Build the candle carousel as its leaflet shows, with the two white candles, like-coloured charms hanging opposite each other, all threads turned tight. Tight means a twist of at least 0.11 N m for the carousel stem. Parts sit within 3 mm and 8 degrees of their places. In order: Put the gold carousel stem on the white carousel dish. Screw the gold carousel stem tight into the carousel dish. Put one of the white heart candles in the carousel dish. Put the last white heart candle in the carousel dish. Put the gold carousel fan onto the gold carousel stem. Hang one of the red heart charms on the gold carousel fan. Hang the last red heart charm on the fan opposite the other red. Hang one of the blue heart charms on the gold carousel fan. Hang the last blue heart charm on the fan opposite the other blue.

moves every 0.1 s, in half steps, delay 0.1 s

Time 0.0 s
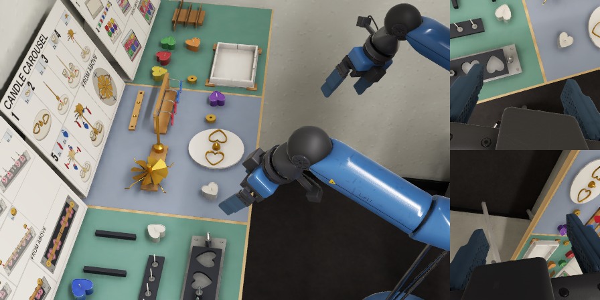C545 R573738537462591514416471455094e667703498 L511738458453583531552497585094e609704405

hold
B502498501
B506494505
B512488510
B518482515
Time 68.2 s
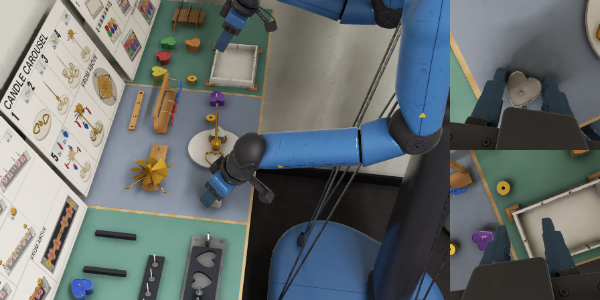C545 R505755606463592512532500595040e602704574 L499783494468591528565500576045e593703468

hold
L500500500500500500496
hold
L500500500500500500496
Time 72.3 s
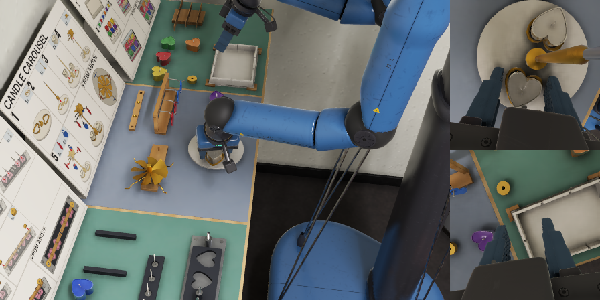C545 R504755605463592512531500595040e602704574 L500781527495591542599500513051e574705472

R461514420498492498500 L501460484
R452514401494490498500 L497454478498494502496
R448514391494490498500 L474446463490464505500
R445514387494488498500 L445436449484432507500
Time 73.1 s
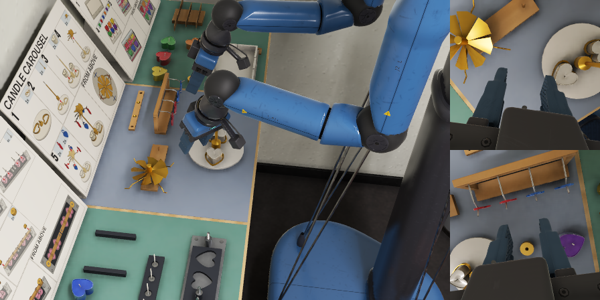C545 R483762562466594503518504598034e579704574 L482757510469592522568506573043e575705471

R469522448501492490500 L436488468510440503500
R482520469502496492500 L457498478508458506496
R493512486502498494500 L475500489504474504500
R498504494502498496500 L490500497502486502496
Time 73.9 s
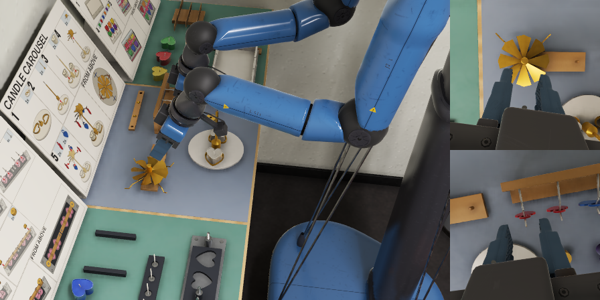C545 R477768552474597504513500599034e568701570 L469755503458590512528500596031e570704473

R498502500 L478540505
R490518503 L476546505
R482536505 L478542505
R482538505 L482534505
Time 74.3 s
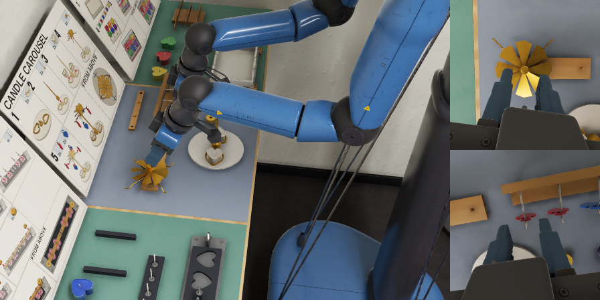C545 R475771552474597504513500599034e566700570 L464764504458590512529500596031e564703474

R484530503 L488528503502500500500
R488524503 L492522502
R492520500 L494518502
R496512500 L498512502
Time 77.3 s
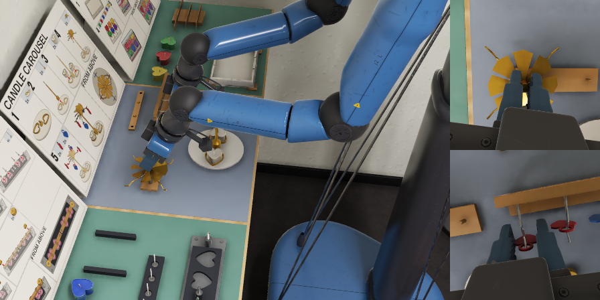C545 R475775552474597503513501599028e566701570 L461767505459590513529500596011e562703475

R532492502502468496500 L525448521496516500500
R538496504502438494500 L546438539496532498500
R541492510502424494500 L567432554494540498500
R541488516502420496500 L582430565492544498500
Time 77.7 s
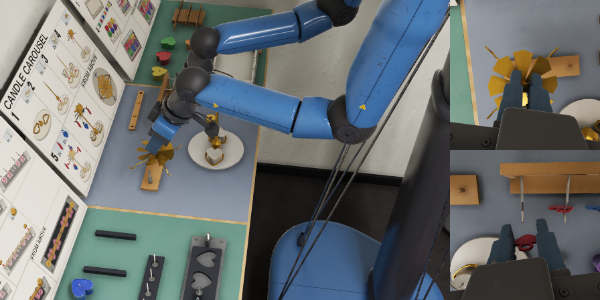C545 R483774552478597496480500598028e573703573 L468754511461591517544502590011e568704474

R543480522502416498500 L590436573494546498500
R542472528502416500500 L590444573498546500500
R542462536502416502500 L586456569502546498500
R542454540500418504500 L576472560504542496500
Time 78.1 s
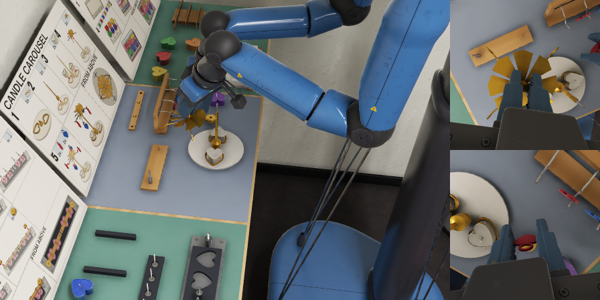C545 R492768558485598484426499567028e581704576 L488740526468591526572505570011e575705472

R544452540498428502500 L559484547506536496500
R542454536498440500500 L542494534508530498500
R537466524498458498500 L523500523508520498500
R529480510498474498500 L511500511504510498500
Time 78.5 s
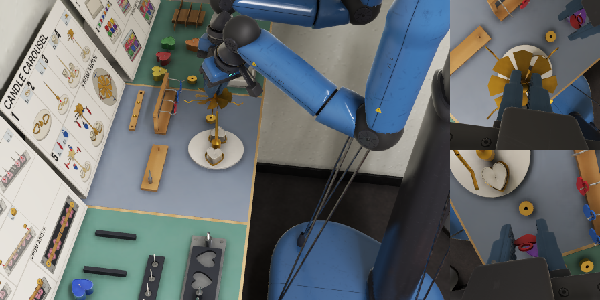C545 R502758566493597477402498521028e586704577 L500738535478591536587501550011e577705471

R518492505498486498500 L504500504
R508496502
R502498500500498498500
hold
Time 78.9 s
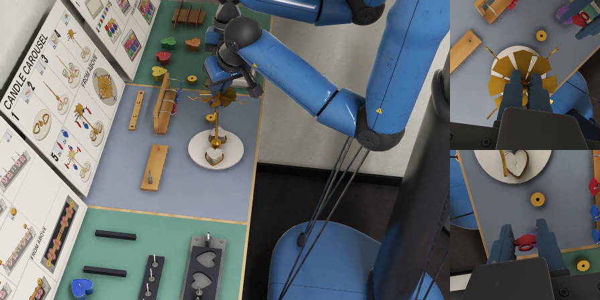C545 R505756567496597475401499512028e587704577 L501738536480590538588500547011e577705471

hold
hold
L500508500
L500516500502500500500
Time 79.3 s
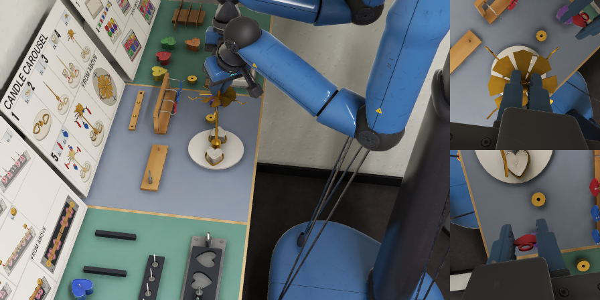C545 R505756567497597475401500512028e587704577 L501738536480590538588500547011e577705471

L500516498
L500516498
L500516500
L500516500
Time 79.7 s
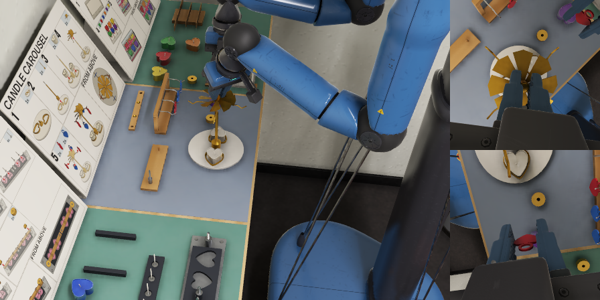C545 R505756567497597475401500512028e587704577 L501742536480590539588499547011e578705471

L502514500
L502514500500500502519
L500508500
hold
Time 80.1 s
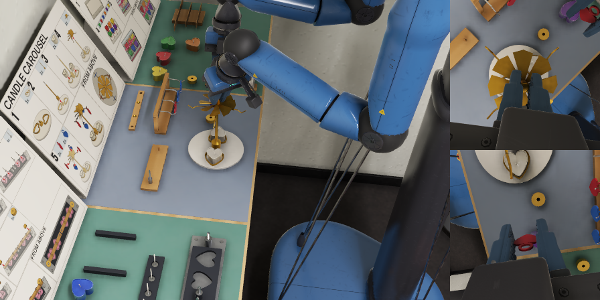C545 R505756567497597475401500512028e587704577 L501745536479590539588500547011e579705470

hold
L500500500
hold
hold
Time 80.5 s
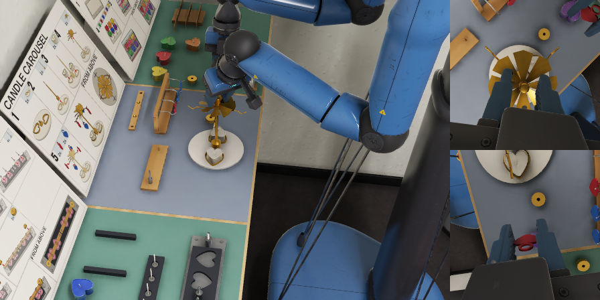C545 R505756567497597475401500512028e587704577 L501745536479590539588500547030e579705470

hold
hold
hold
R497502482500500502500 L504484496
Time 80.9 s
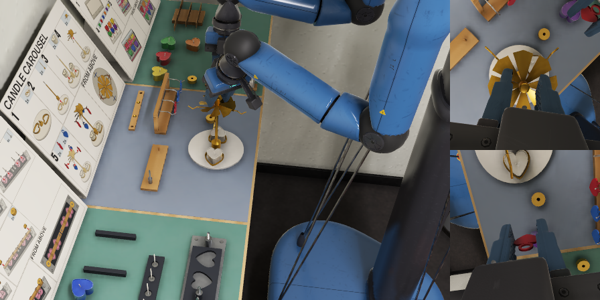C545 R505756567497597475401500512028e587704577 L501745536479590539588500547030e579705470

R494504462502502504500 L505470490
R495502448 L507462486
R497498444498500498500 L505460480498496498510
R497496456 L495476448494474498500
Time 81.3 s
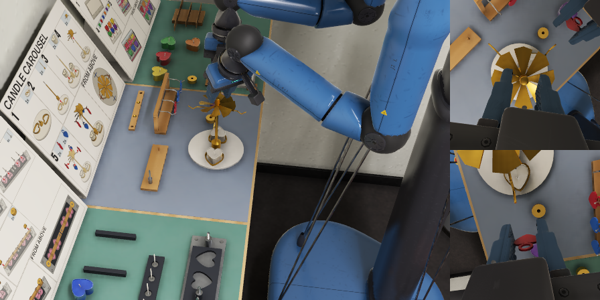C545 R504757558495597476401498513028e586704576 L502738534479590538588500548030e580705470

R498498470 L485498415490450499500
R499498482 L482518395490442497500
R500498492 L478532389494442496500
L476540389498444496500
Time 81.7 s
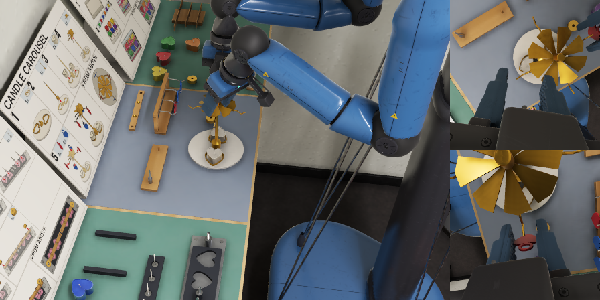C545 R504756552496597475401499513028e585704576 L498739514470593523566502576040e586704467

L476544389500448498500
L474546393500450498500
L476546397500452500500
L479538411502458502500
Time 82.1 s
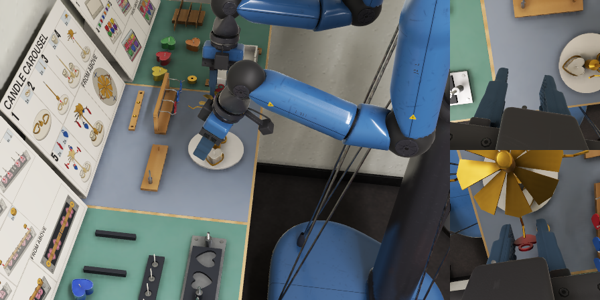C545 R503756552496597475401499513028e585704576 L492749490465593511531500595040e591704468

L484530425502464502500
L489520445500474502500
L492512464498482502500
L495508480498490502500
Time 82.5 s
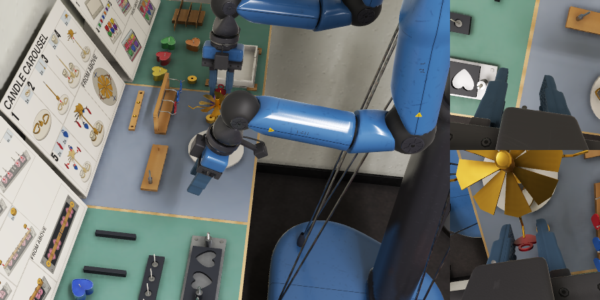C545 R503756552496597475401499513028e585704576 L489755476463593504508499600040e591704469

L497504490500496502500
L500500496500498500500
hold
hold
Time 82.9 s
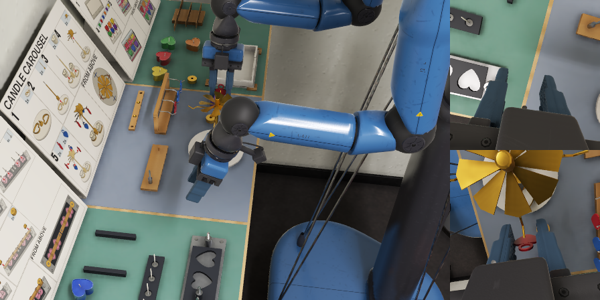C545 R503756552496597475401499513028e585704576 L489755474462592502504499600040e591704470

L500500500
R500498498
R500500494500500498500
R499504490
R499508486498500498500
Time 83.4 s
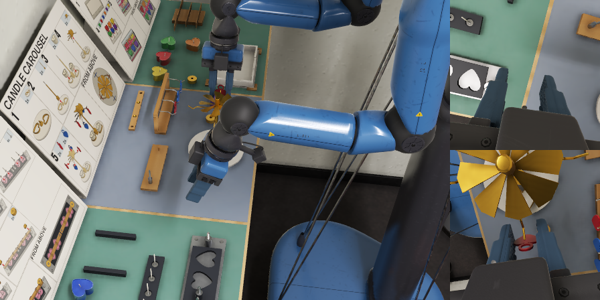C545 R503757551497597475401500513028e584704576 L489755474462592502504500600040e591704470

R499510484
R499512484
R499510486
R497508490
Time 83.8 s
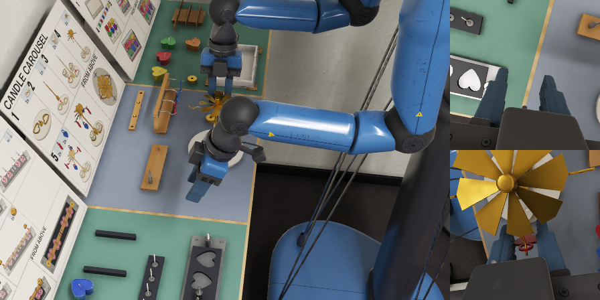C545 R503759547497597474401501513028e583704575 L489755474462592502504500600040e591704470

R498506496500500500512
hold
hold
hold
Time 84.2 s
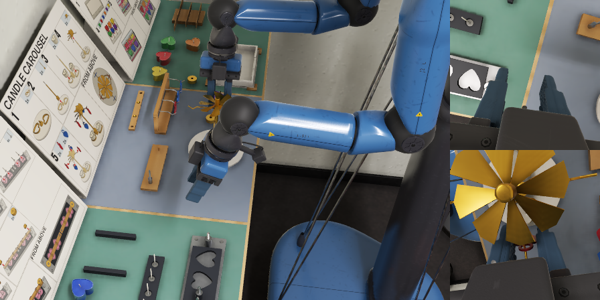C545 R503760547497597474401501513028e583704575 L489755474462592502504500600040e591704470

hold
hold
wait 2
R503490512
R503478524
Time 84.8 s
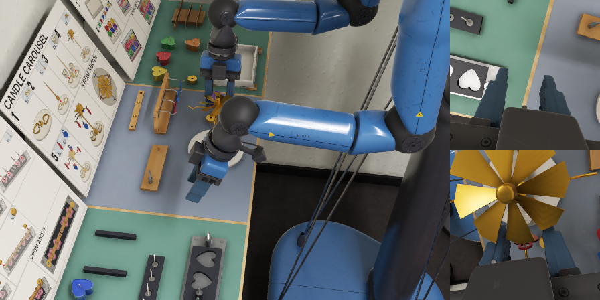C545 R503760547497597474401501513040e583704575 L489756474462592502504500600040e591704470

R504472532500502500500
R502476536502508500497
R491492547508536496500
R475510556514570493500
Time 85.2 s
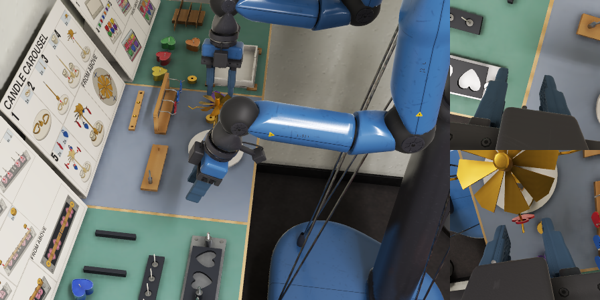C545 R503754555496597475402501519039e585704576 L489755474462592502504500600040e591704470

R458522544514584491497
R445528527509588489500
R434530510507588490500
R430530500507588490500
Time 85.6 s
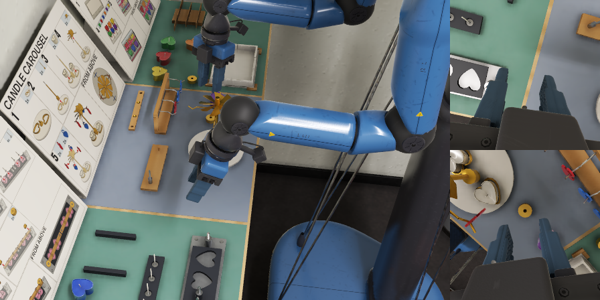C545 R493760563492599488434504575034e575703576 L489755474462592502504500600040e591704470

R432528496507588488500
R440526493505582488500
R456520497505566490500
R472514500506548492500
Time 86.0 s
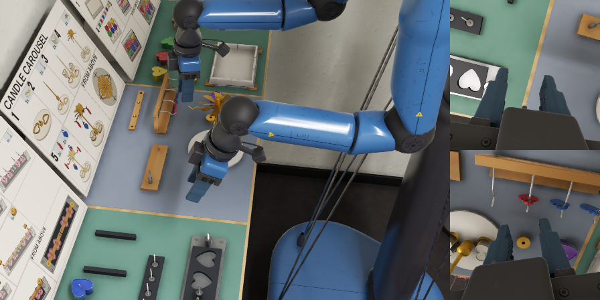C545 R479766562497600497492503600034e558698573 L489756474462592502504500600040e591704470

R486508501504530496500
R494502500502514498500
R498500500502504500500
hold
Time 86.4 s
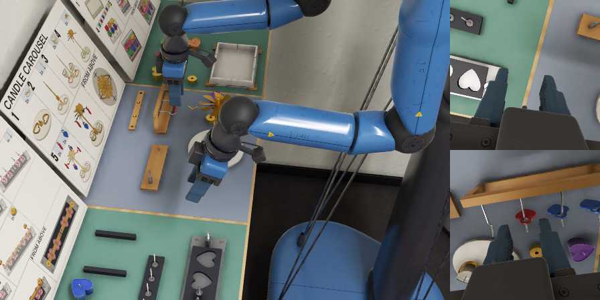C545 R476768563501600500512500599034e554696572 L489755474462592502504500600040e591704470

R502500500500500500500
hold
R500502500
R496520502
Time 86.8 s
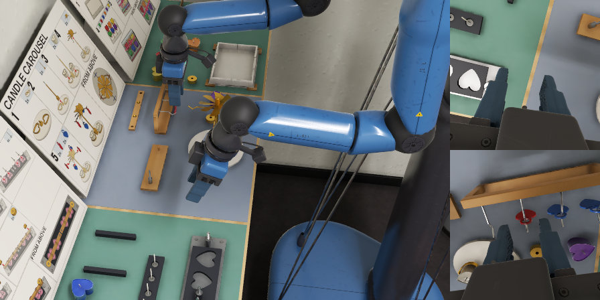C545 R476768563501600500512500599034e554696572 L489756474462592502504500600040e591704470

R494536502
R494536502500502500500
R492530502
R494526500
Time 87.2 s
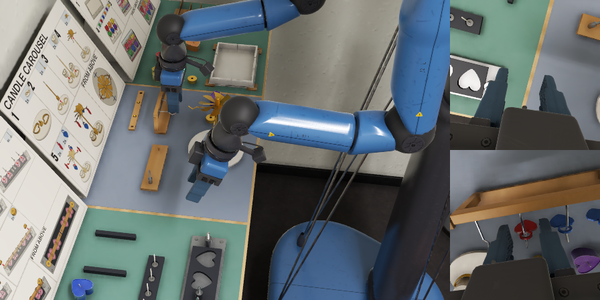C545 R474776563501600500513500599034e550694572 L489755474462592502504500600040e591704470

R496522500
R498512500
hold
hold
